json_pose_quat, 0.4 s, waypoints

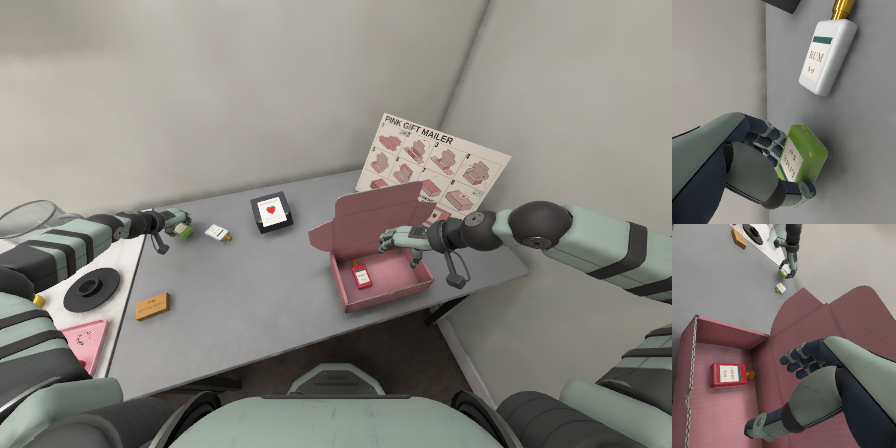R 400 -147 977, 4 7 -100, 49 87 8, 68, tips 12 -1 105, 17 79 106, 3 80 106, -11 80 102. L 586 531 841, 19 36 -91, -89 46 0, 41, tips 13 -11 105, 18 -64 105, 3 -64 106, -11 -61 102. Base. Head 0 52. Camera 131 2 1453, 61 0 -79, 0 -100 0
{"right": {"position": [0.400, -0.147, 0.977], "rotation": [0.011, 0.254, 0.966, 0.039], "gripper": 0.068, "thumb": [0.012, -0.001, 0.105], "index": [0.017, 0.079, 0.106], "middle": [0.003, 0.080, 0.106], "ring": [-0.011, 0.080, 0.102]}, "left": {"position": [0.586, 0.531, 0.841], "rotation": [0.178, -0.510, 0.835, 0.108], "gripper": 0.041, "thumb": [0.013, -0.011, 0.105], "index": [0.018, -0.064, 0.105], "middle": [0.003, -0.064, 0.106], "ring": [-0.011, -0.061, 0.102]}, "base": [0.000, 0.000, 0.000], "head": [0.000, 0.908]}

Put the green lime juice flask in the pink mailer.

{"right": {"position": [0.398, -0.148, 0.977], "rotation": [0.012, 0.254, 0.966, 0.041]}, "left": {"position": [0.575, 0.513, 0.940], "rotation": [0.179, -0.502, 0.839, 0.105], "gripper": 0.026, "thumb": [0.013, -0.028, 0.102], "index": [0.017, -0.055, 0.103], "middle": [0.003, -0.057, 0.104], "ring": [-0.011, -0.059, 0.102]}}
